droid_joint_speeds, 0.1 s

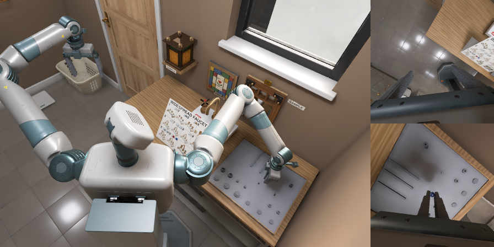R joints 94 26 118 116 101 62 140, 229 -655 106, 0 -1 -100, -97 24 0, 14. L joints 129 44 -112 89 -63 98 -139, 605 321 515, 0 0 -100, 0 -100 0, 128. Torso joints 822. Base. Camera -328 -185 1279, 63 -1 -78, 2 -100 2

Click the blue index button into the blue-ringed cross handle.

[0.15, -0.50, -0.04, 0.01, -0.17, -0.03, -0.02, 1.00, 0.00, 0.00, 0.00, 0.00, 0.00, 0.00, 0.00, 0.00, 0.000, 0.000, 0.000, 0.00]
